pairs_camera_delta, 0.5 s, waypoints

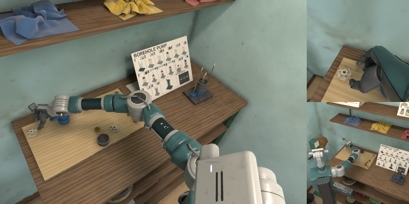R -539 99 954, -49 78 39, -59 -63 51, 25, tips 15 19 124, 15 74 125, 6 43 75, -10 40 66, -22 39 60. Base. Camera 886, 12 -68 -72

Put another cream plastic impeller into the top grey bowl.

position x=-19 y=+8 z=-1 rotation rx=+0.4 ry=-1.3 rz=-0.8 grip=-1 thumb thumb_x=+0 thumb_y=+0 thumb_z=+0 index index_x=+0 index_y=+0 index_z=+0 middle middle_x=-1 middle_y=+0 middle_z=+0 ring ring_x=+0 ring_y=+1 ring_z=+0 little little_x=+0 little_y=+0 little_z=+0 | base forward=+0 left=+0 turn_left=+0.0
